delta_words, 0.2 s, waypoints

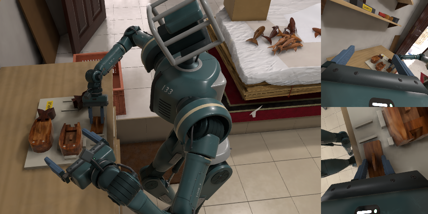R -294 1059 1069, 3 86 -51, -100 1 -3, 40. L -237 640 549, -75 8 66, 65 -8 75, 110. Base. Camera 1102, 0 67 74, 100 0 0

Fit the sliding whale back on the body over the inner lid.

R right 0 close 40 L right 0 B500500500
